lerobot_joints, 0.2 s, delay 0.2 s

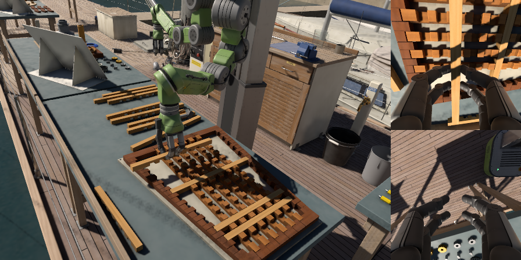R joints 72 -12 76 47 124 143 -38, 215 -607 85, 0 0 -100, 0 100 0, 23, tips 18 -19 146, 18 19 146, -18 19 146, -18 -19 146. L joints 42 -27 79 59 122 138 13, 355 472 70, -2 9 -100, -33 94 9, 11, tips 19 13 146, 18 -14 145, -18 -14 145, -18 14 146. Torso joints 736. Base. Camera 523 1213 633, -27 -81 -52, -96 28 7
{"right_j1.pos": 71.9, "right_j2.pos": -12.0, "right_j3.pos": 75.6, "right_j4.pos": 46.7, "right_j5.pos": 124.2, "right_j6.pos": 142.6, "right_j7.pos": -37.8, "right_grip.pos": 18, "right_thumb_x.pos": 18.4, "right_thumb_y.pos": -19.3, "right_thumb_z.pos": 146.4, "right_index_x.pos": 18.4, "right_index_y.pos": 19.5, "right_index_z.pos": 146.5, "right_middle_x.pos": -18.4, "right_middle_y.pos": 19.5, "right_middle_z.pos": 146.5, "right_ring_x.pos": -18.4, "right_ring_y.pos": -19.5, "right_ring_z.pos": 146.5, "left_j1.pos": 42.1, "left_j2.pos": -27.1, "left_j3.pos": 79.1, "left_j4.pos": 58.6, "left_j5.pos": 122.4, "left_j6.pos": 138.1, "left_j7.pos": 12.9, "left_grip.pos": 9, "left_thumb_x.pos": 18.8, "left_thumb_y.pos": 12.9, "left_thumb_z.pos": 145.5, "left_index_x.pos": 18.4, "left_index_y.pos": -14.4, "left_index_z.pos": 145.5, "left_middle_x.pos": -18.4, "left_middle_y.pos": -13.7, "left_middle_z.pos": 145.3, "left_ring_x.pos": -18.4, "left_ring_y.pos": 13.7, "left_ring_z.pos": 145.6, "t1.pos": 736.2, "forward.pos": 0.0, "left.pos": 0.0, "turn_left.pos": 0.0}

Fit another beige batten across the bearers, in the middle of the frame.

{"right_j1.pos": 71.9, "right_j2.pos": -12.0, "right_j3.pos": 75.6, "right_j4.pos": 46.7, "right_j5.pos": 124.2, "right_j6.pos": 142.6, "right_j7.pos": -37.8, "right_grip.pos": 18, "right_thumb_x.pos": 18.4, "right_thumb_y.pos": -19.5, "right_thumb_z.pos": 147.2, "right_index_x.pos": 18.4, "right_index_y.pos": 19.0, "right_index_z.pos": 146.9, "right_middle_x.pos": -18.4, "right_middle_y.pos": 19.0, "right_middle_z.pos": 146.9, "right_ring_x.pos": -18.4, "right_ring_y.pos": -19.0, "right_ring_z.pos": 146.9, "left_j1.pos": 56.2, "left_j2.pos": -25.3, "left_j3.pos": 77.4, "left_j4.pos": 57.4, "left_j5.pos": 125.4, "left_j6.pos": 132.7, "left_j7.pos": 2.3, "left_grip.pos": 0, "left_thumb_x.pos": 18.8, "left_thumb_y.pos": -11.4, "left_thumb_z.pos": 132.1, "left_index_x.pos": 18.4, "left_index_y.pos": 22.4, "left_index_z.pos": 123.3, "left_middle_x.pos": -18.4, "left_middle_y.pos": 22.2, "left_middle_z.pos": 123.6, "left_ring_x.pos": -18.4, "left_ring_y.pos": -22.5, "left_ring_z.pos": 123.1, "t1.pos": 736.2, "forward.pos": 0.1, "left.pos": 0.1, "turn_left.pos": 0.0}
